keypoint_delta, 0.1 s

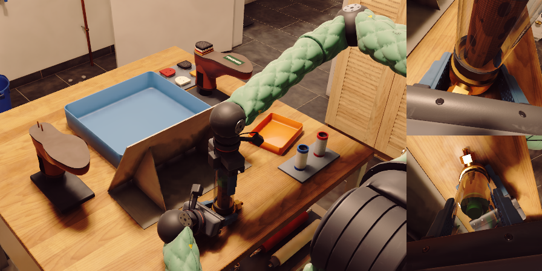R 64 869 941, 0 100 0, 46 0 -89, 56. L 61 972 939, 60 42 68, 75 0 -66, 68. Camera 993, 0 60 80, 100 -1 0

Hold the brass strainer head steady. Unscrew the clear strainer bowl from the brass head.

R499500500494501512507500487 L500501500493500507508500494
